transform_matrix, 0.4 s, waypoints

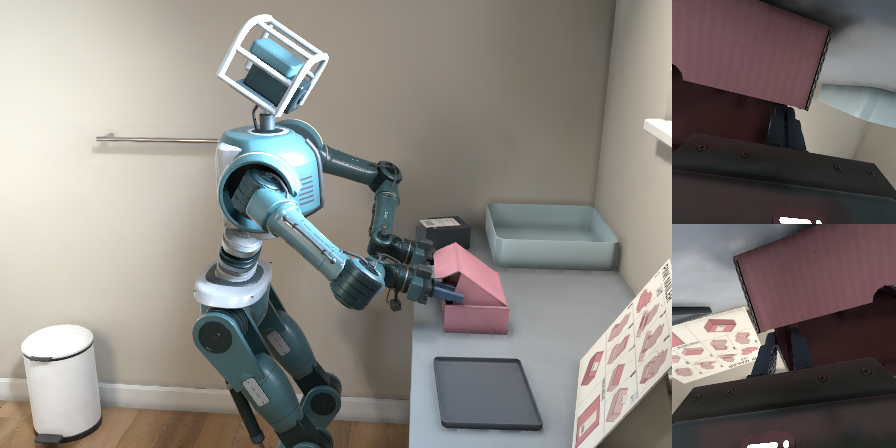R 500 -99 892, 96 1 -27, 0 100 5, 20. L 505 102 891, 97 2 -25, -3 100 -3, 2. Base. Camera 389 -1756 1599, -10 95 -31, 99 11 0
right matrix: -0.266 0.002 0.964 0.500 0.050 0.999 0.012 -0.099 -0.963 0.051 -0.266 0.892; gripper: 0.020
left matrix: -0.249 -0.034 0.968 0.505 -0.040 0.999 0.025 0.102 -0.968 -0.032 -0.250 0.891; gripper: 0.002
base: 0.000 0.000 0.000

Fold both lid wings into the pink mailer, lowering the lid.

right matrix: -0.344 -0.068 0.936 0.462 -0.025 0.998 0.063 -0.113 -0.938 -0.002 -0.345 0.912; gripper: 0.023
left matrix: -0.247 -0.038 0.968 0.506 -0.039 0.999 0.029 0.102 -0.968 -0.031 -0.248 0.891; gripper: 0.000
base: -0.001 0.000 0.000
